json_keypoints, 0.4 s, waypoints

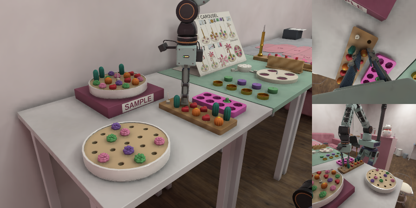R 529 155 42, -1 1 -100, 64 -76 -1, 25. Camera 3 754 377, 68 -60 -41, -67 -74 -2
{"arm": {"points": [530.2, 153.8, 161.8, 515.0, 172.1, 42.1, 543.7, 138.0, 41.5]}}

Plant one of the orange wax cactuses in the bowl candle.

{"arm": {"points": [527.5, 164.9, 215.1, 514.8, 181.4, 95.3, 539.0, 151.1, 94.8]}}
